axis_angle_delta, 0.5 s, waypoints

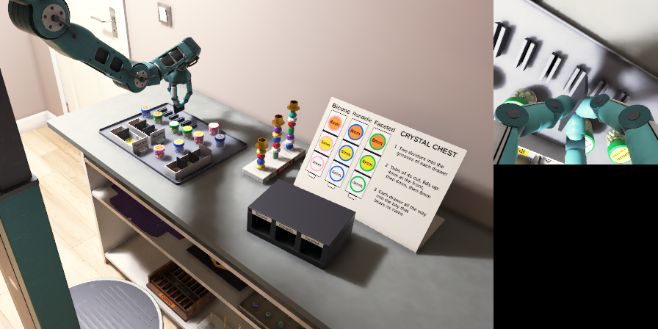R 588 134 936, 0 1 -100, -1 -100 -1, 1, tips 0 -11 152, 7 4 151, -7 4 151. Base. Camera -388 -1073 1728, 62 54 -57, 68 -74 3

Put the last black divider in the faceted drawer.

position: 0.0 0.0 1.2; rotation: -1.00 -0.05 -0.01 0.7; gripper: 0.0; thumb: 0.0 1.1 -0.6; index: -0.9 -0.7 -0.7; middle: 0.9 -0.7 -0.6
base: 0.0 0.0 0.0
